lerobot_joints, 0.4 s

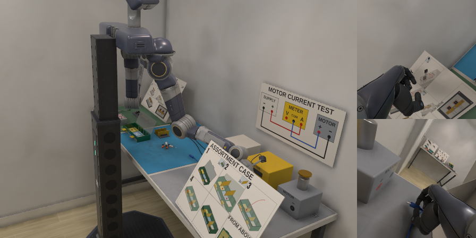R joints 28 25 43 62 -41 -39 39, 335 -674 28, 6 -17 -98, 0 -99 17, 0, tips 17 36 105, 19 56 107, 7 45 62, -10 43 56, -22 41 51. L joints 62 8 -1 123 38 -90 -51, 360 443 262, 26 22 -94, -96 4 -26, 12, tips 17 -28 106, 17 -66 108, 6 -43 74, -10 -41 66, -22 -39 59. Torso joints 698. Base. Camera -425 -1477 811, 40 84 -36, 91 -42 4
{"right_j1.pos": 28.2, "right_j2.pos": 25.1, "right_j3.pos": 42.7, "right_j4.pos": 62.0, "right_j5.pos": -41.2, "right_j6.pos": -38.8, "right_j7.pos": 38.5, "right_grip.pos": 0, "right_thumb_x.pos": 17.1, "right_thumb_y.pos": 36.3, "right_thumb_z.pos": 105.0, "right_index_x.pos": 19.1, "right_index_y.pos": 55.8, "right_index_z.pos": 107.4, "right_middle_x.pos": 6.8, "right_middle_y.pos": 45.1, "right_middle_z.pos": 62.4, "right_ring_x.pos": -10.0, "right_ring_y.pos": 43.0, "right_ring_z.pos": 55.6, "right_little_x.pos": -22.1, "right_little_y.pos": 41.5, "right_little_z.pos": 50.6, "left_j1.pos": 62.4, "left_j2.pos": 8.5, "left_j3.pos": -1.4, "left_j4.pos": 123.0, "left_j5.pos": 38.3, "left_j6.pos": -90.2, "left_j7.pos": -50.9, "left_grip.pos": 13, "left_thumb_x.pos": 16.9, "left_thumb_y.pos": -27.6, "left_thumb_z.pos": 106.2, "left_index_x.pos": 17.3, "left_index_y.pos": -66.2, "left_index_z.pos": 108.0, "left_middle_x.pos": 6.4, "left_middle_y.pos": -43.1, "left_middle_z.pos": 74.4, "left_ring_x.pos": -9.8, "left_ring_y.pos": -40.7, "left_ring_z.pos": 65.6, "left_little_x.pos": -21.5, "left_little_y.pos": -39.1, "left_little_z.pos": 59.2, "t1.pos": 697.8, "forward.pos": 0.0, "left.pos": 0.0, "turn_left.pos": 0.0}

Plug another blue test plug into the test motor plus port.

{"right_j1.pos": 26.3, "right_j2.pos": 31.2, "right_j3.pos": 41.5, "right_j4.pos": 53.8, "right_j5.pos": -53.1, "right_j6.pos": -40.5, "right_j7.pos": 51.1, "right_grip.pos": 0, "right_thumb_x.pos": 20.2, "right_thumb_y.pos": 54.5, "right_thumb_z.pos": 95.6, "right_index_x.pos": 23.0, "right_index_y.pos": 36.0, "right_index_z.pos": 92.3, "right_middle_x.pos": 6.8, "right_middle_y.pos": 45.1, "right_middle_z.pos": 62.3, "right_ring_x.pos": -10.2, "right_ring_y.pos": 43.2, "right_ring_z.pos": 55.5, "right_little_x.pos": -21.7, "right_little_y.pos": 41.5, "right_little_z.pos": 50.5, "left_j1.pos": 62.4, "left_j2.pos": 8.5, "left_j3.pos": -1.4, "left_j4.pos": 123.1, "left_j5.pos": 38.3, "left_j6.pos": -90.2, "left_j7.pos": -50.9, "left_grip.pos": 13, "left_thumb_x.pos": 17.3, "left_thumb_y.pos": -26.8, "left_thumb_z.pos": 106.9, "left_index_x.pos": 17.8, "left_index_y.pos": -66.8, "left_index_z.pos": 108.1, "left_middle_x.pos": 6.4, "left_middle_y.pos": -43.2, "left_middle_z.pos": 74.6, "left_ring_x.pos": -10.0, "left_ring_y.pos": -40.2, "left_ring_z.pos": 66.1, "left_little_x.pos": -21.1, "left_little_y.pos": -39.7, "left_little_z.pos": 58.6, "t1.pos": 697.8, "forward.pos": 0.1, "left.pos": 0.0, "turn_left.pos": 0.0}
